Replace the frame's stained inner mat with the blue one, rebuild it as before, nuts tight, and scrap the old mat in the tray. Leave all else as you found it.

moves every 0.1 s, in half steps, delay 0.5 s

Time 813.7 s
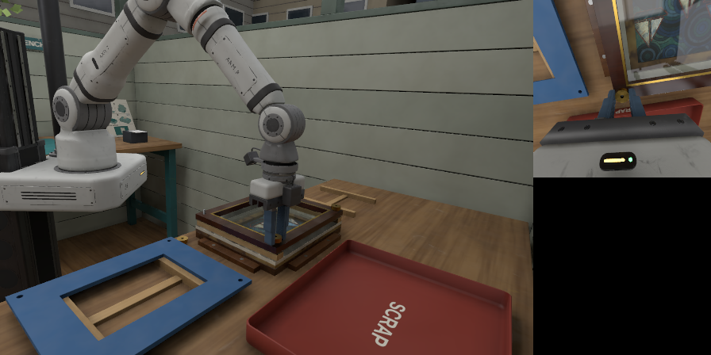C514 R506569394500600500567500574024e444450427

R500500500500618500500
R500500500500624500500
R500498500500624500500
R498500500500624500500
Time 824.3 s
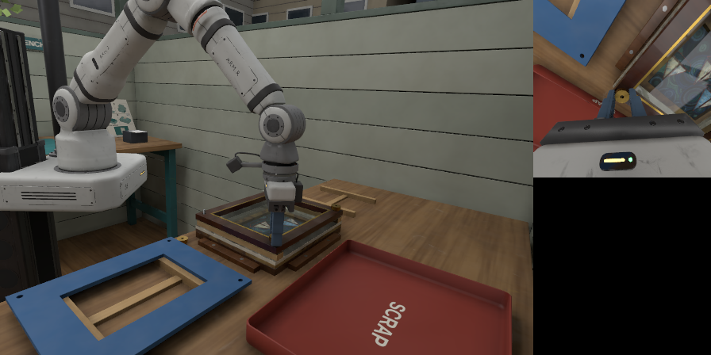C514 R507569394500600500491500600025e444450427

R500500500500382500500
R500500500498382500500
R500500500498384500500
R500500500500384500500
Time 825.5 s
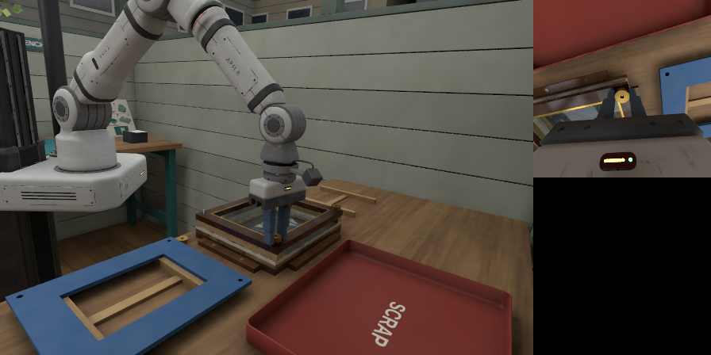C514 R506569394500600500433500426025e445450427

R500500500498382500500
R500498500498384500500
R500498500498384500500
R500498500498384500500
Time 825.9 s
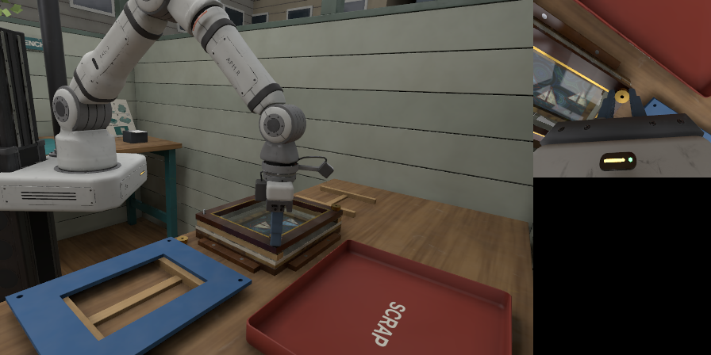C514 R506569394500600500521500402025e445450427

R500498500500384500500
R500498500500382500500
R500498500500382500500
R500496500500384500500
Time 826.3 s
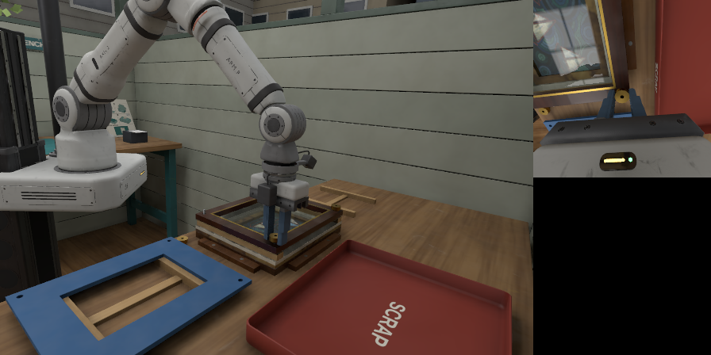C514 R506569394500600500582500442025e445450427

R500496500500410500500
R500494500500454500500
hold
hold
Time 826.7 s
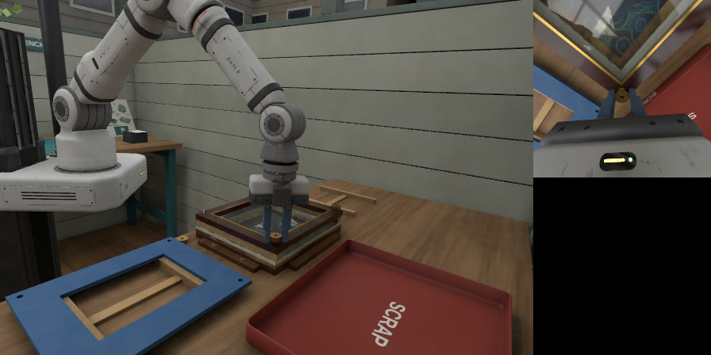C514 R507569394500600500597500523025e444450428

hold
R498486498500504500500
R496474496500512500500
R493478487500536500500
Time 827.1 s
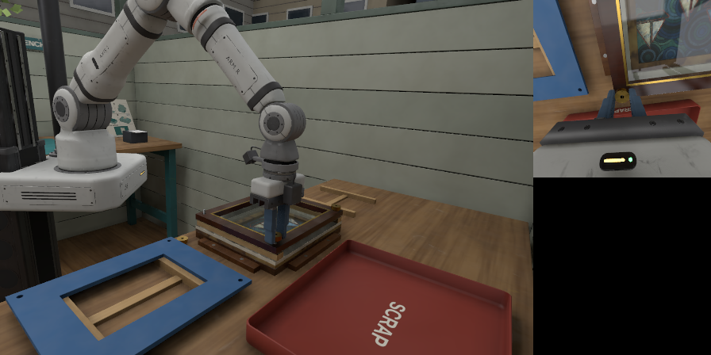C514 R507568394500600500566500575025e444449428

R488492479500564500500
R482500469500590500500
R479500464500604500500
R479500464500610500500
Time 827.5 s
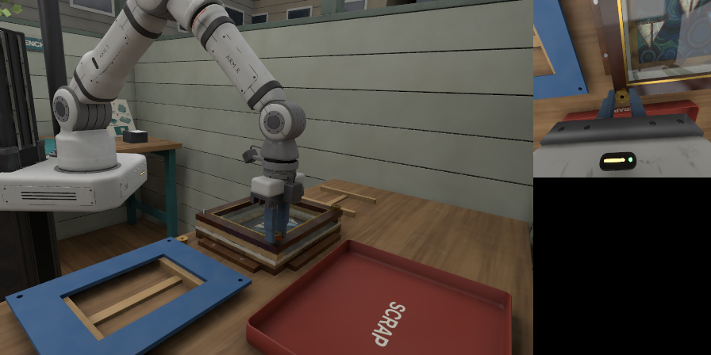C514 R506566393500600500567500574025e443448428

R481502466500606500500
R484506471500590500500
R488518477500568500500
R493548487500538500500
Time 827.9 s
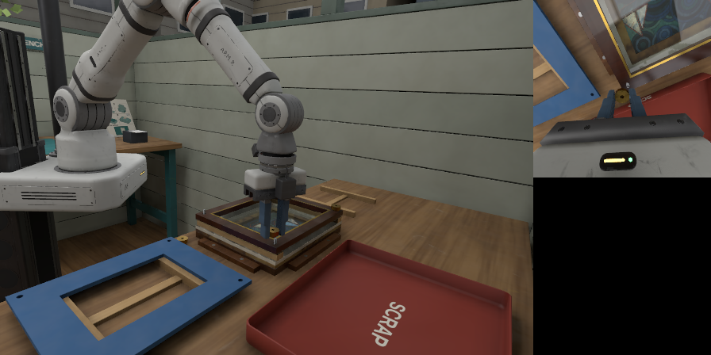C514 R504564390500600500591500541025e441447426

R496574496500514500500
R500580500
R500570500
R500550500
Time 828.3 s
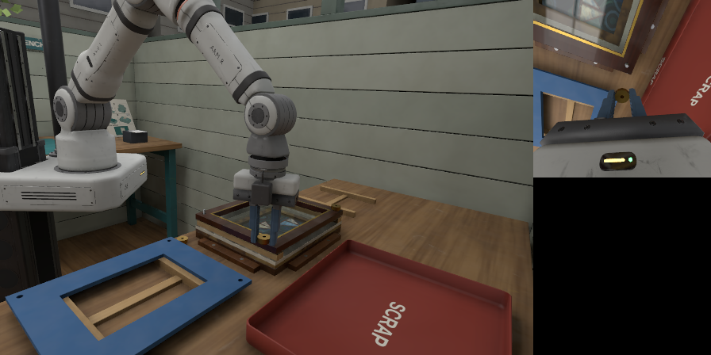C514 R500565382500600500593500463025e440449422

R500530500
R500514500
R500504500500500500511
hold
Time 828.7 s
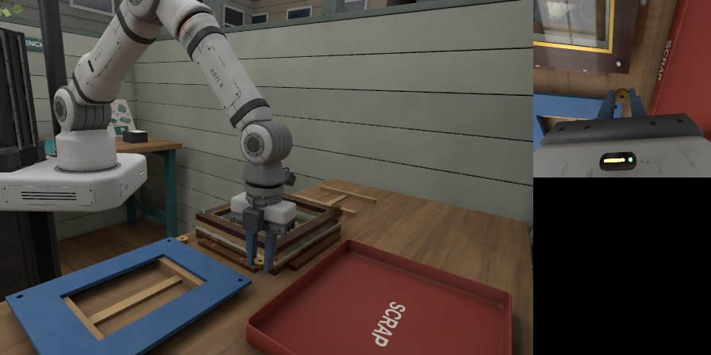C514 R499580381500600500588500453025e445457418

hold
hold
hold
hold
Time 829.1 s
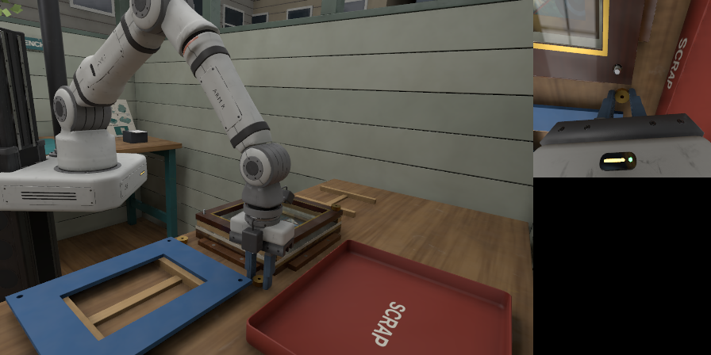C514 R499585381500600500588500453025e446460417

R500470500
R500436500
R500402500
R500392502500502500500
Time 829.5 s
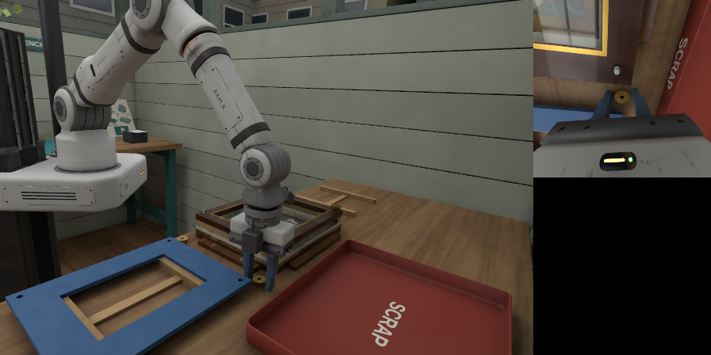C514 R499586381500600500588500453036e446460417

R505408508500516500500
R513436519500534500500
R527468536502562500500
R538490551502590500500
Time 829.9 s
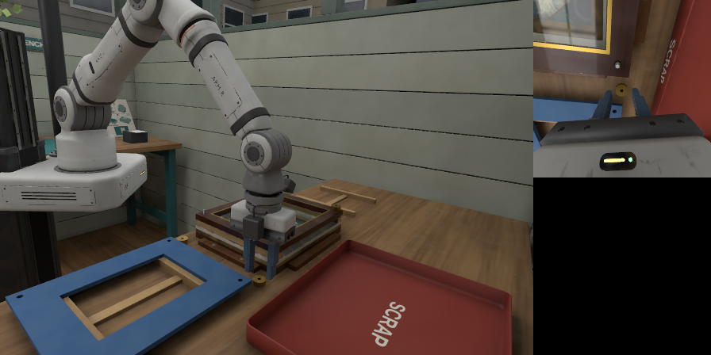C514 R499574381500600500588500453036e443453420

R545502560500606500500
R547502562500614500500
R549502564502618500500
R549502564502618500500
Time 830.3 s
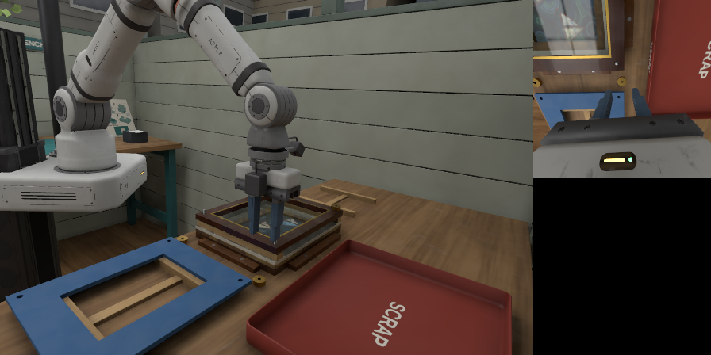C514 R501560383500600499579500438036e439446424

R549502564500618500500
R547502566500618500500
R547502566500618498500
R549502564502616498500
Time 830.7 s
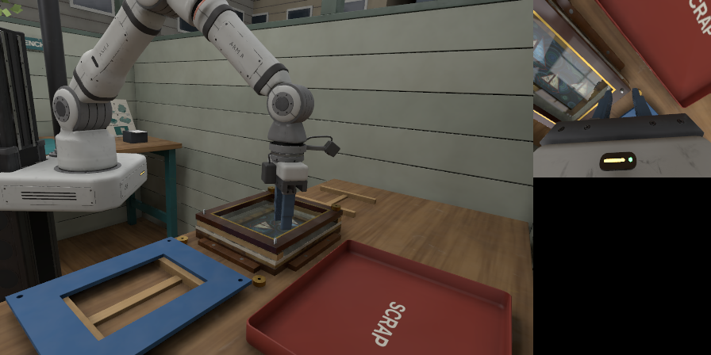C514 R512560398500600500503500400036e444447431

R549502564502616498500
R549502562502618500500
R547502564500618500500
R547502564500618500500
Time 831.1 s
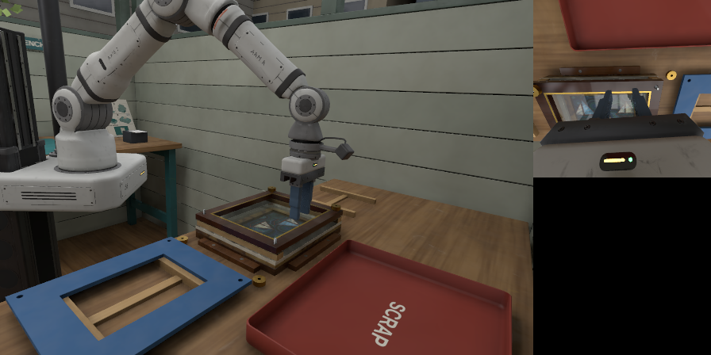C514 R521560410499600500434499425036e448450436

R547502564500618500500
R549502564500618498500
R549502564500616498500
R545502562500612498500
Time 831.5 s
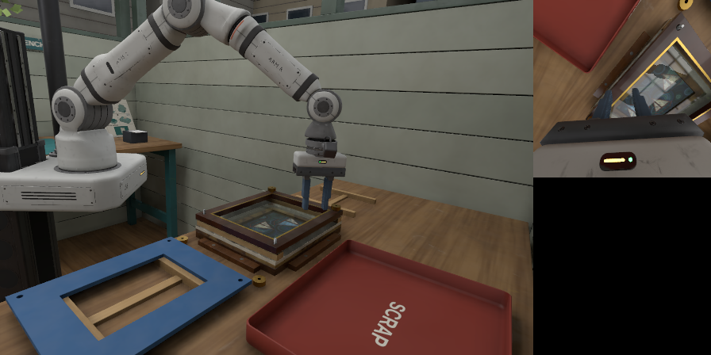C514 R533561425500600500401500510036e455455444

R536502549502592500500
R527500534502566500500
R515500519500536500500
hold
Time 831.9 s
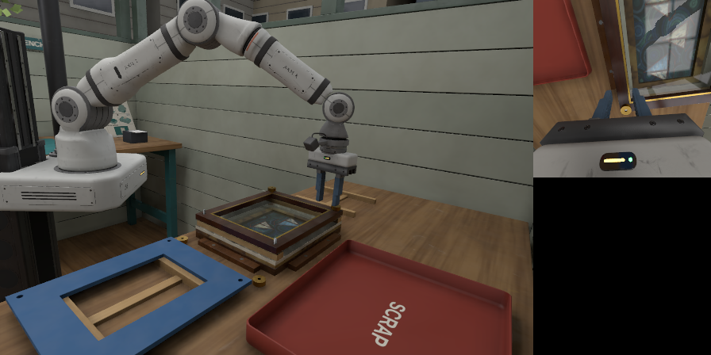C514 R543561438500600500442500581036e461461451

hold
hold
hold
R500516498
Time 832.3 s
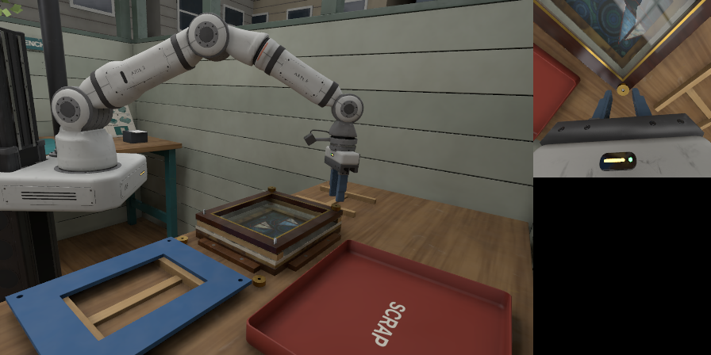C514 R549562446500600500487500599036e464466455

R500532498
R500538498
R502530500
R500518500
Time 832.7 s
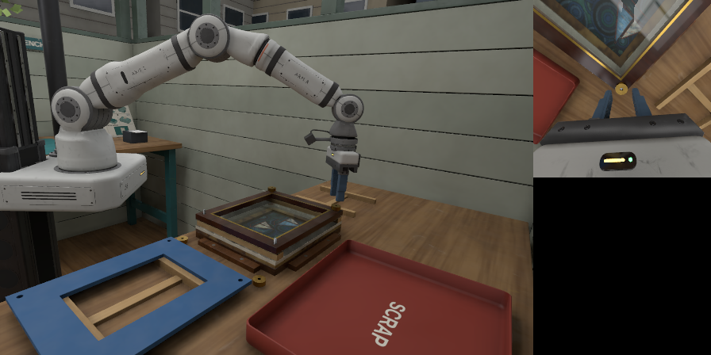C514 R549562446500600500489500599036e464466455

hold
hold
hold
hold
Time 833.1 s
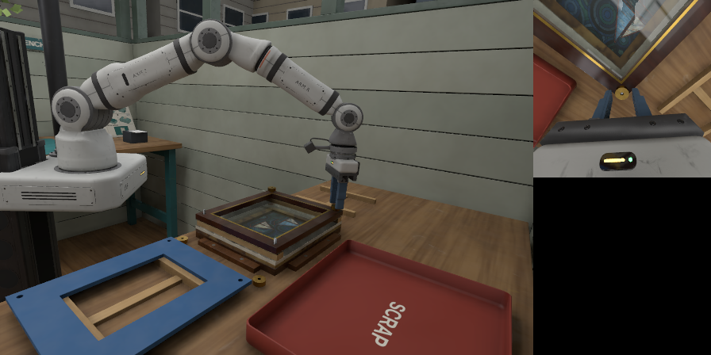C514 R549568446500600500489500599036e466470455

R500498500500502500482
hold
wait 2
R500500500500492500500
R500500500500452500500
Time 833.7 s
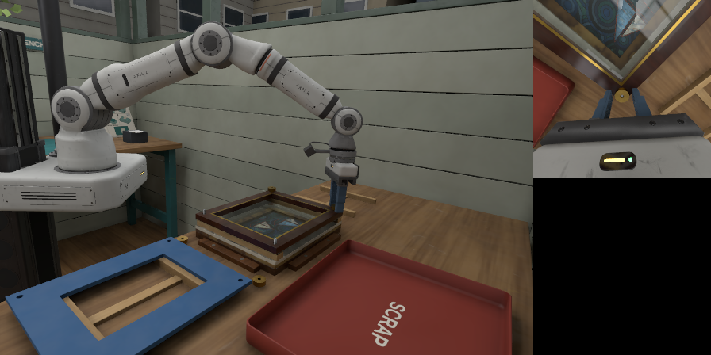C514 R549569446500600500489500599036e466470455

R500500500500410500492
R500500500500390500500
R500500500500386500500
R500500500500384500500
